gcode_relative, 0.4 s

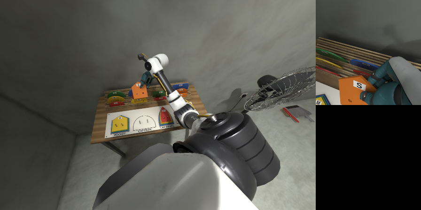R 530 -267 216, -9 66 -74, 82 -37 -43, 0, tips 17 42 124, 21 56 127, 3 53 125, -12 50 121, -28 50 109. Base. Head -37 55. Camera 52 -48 727, 46 -35 -82, -60 -80 0

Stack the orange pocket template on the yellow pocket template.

G91 G1 X-12.9 Y84.8 Z-28.5 A7.4 B13.5 C0.5 S0.0
